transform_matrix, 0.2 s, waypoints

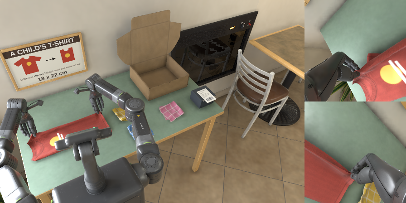R 645 -192 51, -52 0 -85, 85 0 -52, 0, tips 15 38 125, 21 50 126, 4 50 125, -13 47 122, -28 49 110. L 644 170 51, -52 0 -85, -85 -1 52, 0, tips 15 -38 126, 22 -52 126, 4 -52 125, -13 -47 122, -27 -49 110. Base. Camera -365 57 1157, 60 -38 -71, -50 -87 4
right matrix: 0.002 0.853 -0.521 0.645 1.000 -0.005 -0.005 -0.192 -0.006 -0.521 -0.853 0.051; gripper: 0.000; thumb: 0.015 0.038 0.125; index: 0.021 0.050 0.126; middle: 0.004 0.050 0.125; ring: -0.013 0.047 0.122; little: -0.028 0.049 0.110
left matrix: 0.006 -0.853 -0.522 0.644 -1.000 -0.006 -0.001 0.170 -0.002 0.522 -0.853 0.051; gripper: 0.000; thumb: 0.015 -0.038 0.126; index: 0.022 -0.052 0.126; middle: 0.004 -0.052 0.125; ring: -0.013 -0.047 0.122; little: -0.027 -0.049 0.110
base: 0.000 0.000 0.000

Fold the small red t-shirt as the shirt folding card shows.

right matrix: 0.002 0.867 -0.499 0.636 1.000 -0.005 -0.004 -0.193 -0.006 -0.499 -0.867 0.068; thumb: 0.017 0.057 0.118; index: 0.020 0.040 0.122; middle: 0.005 0.046 0.123
left matrix: 0.005 -0.868 -0.497 0.635 -1.000 -0.002 -0.008 0.169 0.006 0.497 -0.868 0.068; thumb: 0.017 -0.061 0.117; index: 0.020 -0.039 0.121; middle: 0.004 -0.047 0.123
